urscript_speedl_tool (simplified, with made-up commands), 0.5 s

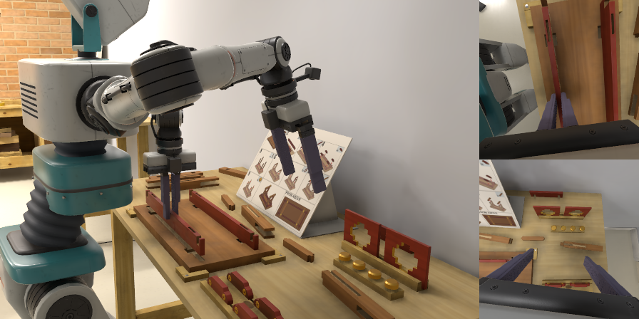R 133 256 958, 29 95 10, 33 0 -94, 128. L -177 425 1203, 0 100 0, 89 0 46, 12. Base. Camera 494, 0 22 97, 100 -1 0

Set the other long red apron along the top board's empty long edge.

right: speedl(in_tool([0.000, 0.000, 0.000, 0.00, 0.00, 0.00]), a=5)
right: rq_move(0)
left: speedl(in_tool([0.000, -0.002, 0.024, 0.00, 0.00, 0.00]), a=5)
left: rq_move(255)
set_base([0.000, 0.000, 0.000])
